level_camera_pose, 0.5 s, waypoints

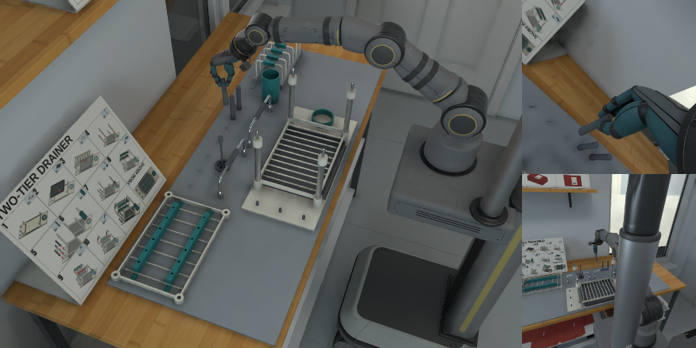R -107 946 1208, 0 100 1, -93 0 37, 6, tips 12 29 104, 21 46 106, 6 48 106. Base. Camera 1141, 0 74 67, 100 0 0
R473736552500600501407500537006t500500500i500500500m500500500 B500500500

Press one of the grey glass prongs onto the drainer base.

R472729522500600501407500538000t503512497i498494498m500494498
